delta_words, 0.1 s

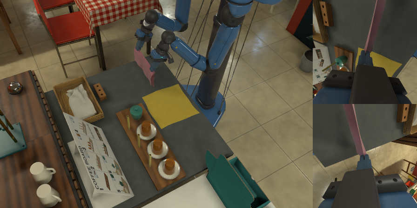R -78 1182 1298, -36 91 -19, -81 -41 -42, 2. L 11 1182 1123, -36 92 -18, 82 40 42, 2. Base. Camera 2130, 2 81 59, 100 -3 0

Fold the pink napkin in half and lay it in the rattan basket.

R right 0 tipaway 0 close 2 L right 0 tipaway 0 close 2 B500500500
